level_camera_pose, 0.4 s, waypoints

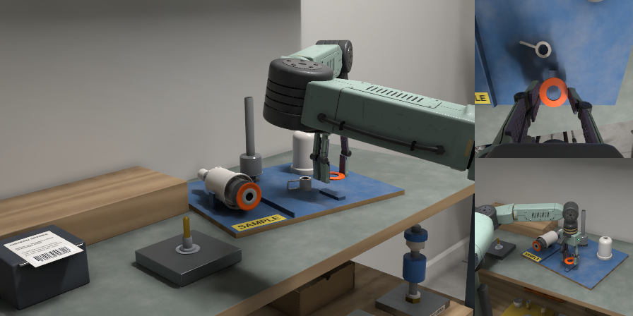R 195 351 1173, 0 100 0, 86 0 50, 49. Camera 421, -1 26 97, 100 4 0
R549588543500600500586500550049

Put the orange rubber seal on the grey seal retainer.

R548584543500600500586500551046
